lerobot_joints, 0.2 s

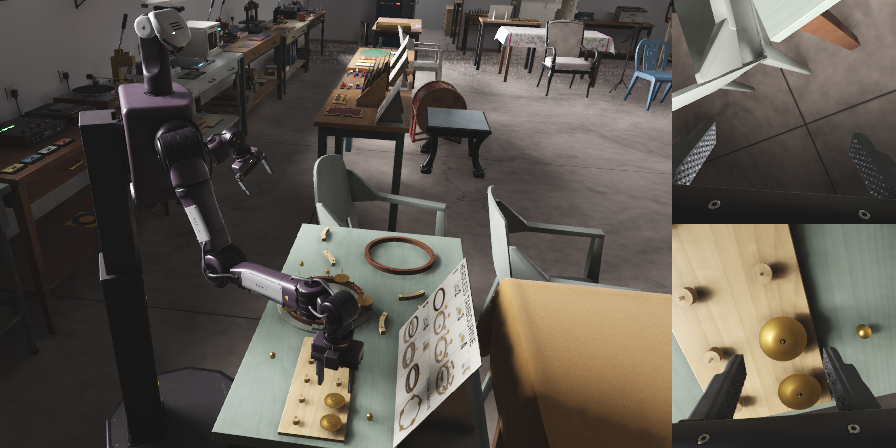R joints 11 19 56 77 6 -98 66, 323 -646 79, 0 0 -100, 76 -65 0, 63. L joints -21 -6 16 137 -2 -87 -79, 399 319 195, 46 13 -88, -78 -41 -47, 110. Torso joints 827. Base. Camera -60 -1523 973, 35 82 -45, 93 -37 3
{"right_j1.pos": 11.4, "right_j2.pos": 18.8, "right_j3.pos": 55.6, "right_j4.pos": 76.5, "right_j5.pos": 6.5, "right_j6.pos": -98.3, "right_j7.pos": 66.3, "right_grip.pos": 57, "left_j1.pos": -20.7, "left_j2.pos": -6.5, "left_j3.pos": 15.8, "left_j4.pos": 137.2, "left_j5.pos": -1.9, "left_j6.pos": -87.0, "left_j7.pos": -79.1, "left_grip.pos": 100, "t1.pos": 826.8, "forward.pos": 0.0, "left.pos": 0.0, "turn_left.pos": 0.0}

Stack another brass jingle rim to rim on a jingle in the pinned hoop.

{"right_j1.pos": 11.4, "right_j2.pos": 18.7, "right_j3.pos": 55.6, "right_j4.pos": 74.8, "right_j5.pos": 6.5, "right_j6.pos": -96.5, "right_j7.pos": 66.2, "right_grip.pos": 57, "left_j1.pos": -20.7, "left_j2.pos": -6.4, "left_j3.pos": 15.7, "left_j4.pos": 137.3, "left_j5.pos": -1.9, "left_j6.pos": -87.0, "left_j7.pos": -78.9, "left_grip.pos": 100, "t1.pos": 826.8, "forward.pos": 0.0, "left.pos": 0.0, "turn_left.pos": 0.0}
